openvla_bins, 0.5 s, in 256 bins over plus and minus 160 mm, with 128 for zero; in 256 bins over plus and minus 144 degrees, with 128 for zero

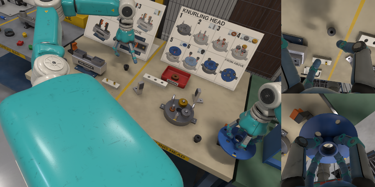R 328 151 676, -13 69 71, -40 62 -67, 33, tips 0 -23 122, 24 0 123, 0 24 123, -23 0 122. L -77 -194 956, -11 68 73, 84 -33 44, 50, tips 0 31 123, 98 0 106, 0 -32 124, -98 0 106. Base. Camera 681, 13 -69 -72

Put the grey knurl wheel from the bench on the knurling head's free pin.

128 128 128 128 128 128 37 128 128 128 128 128 128 128 128 128 128 128 128 16 114 123 129 124 124 101 128 128 128 128 128 128 128 128 128 128 128 128 128 128 128
